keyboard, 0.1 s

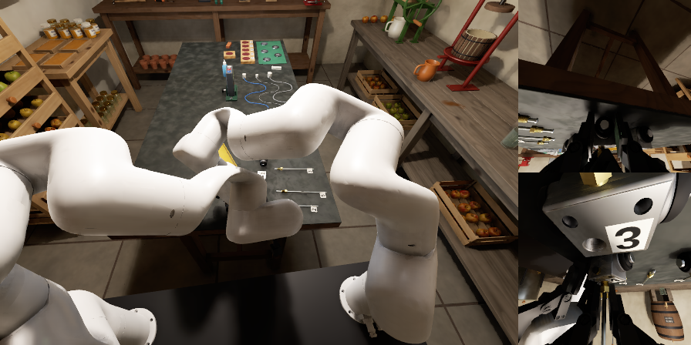R -16 595 371, 66 73 -17, 27 -1 96, 10. L 0 631 334, -20 86 46, -92 0 -39, 26. Camera 661, 0 77 63, 100 0 0

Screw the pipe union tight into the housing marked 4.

R> d1 w1 e10 j1 x10 L> x26
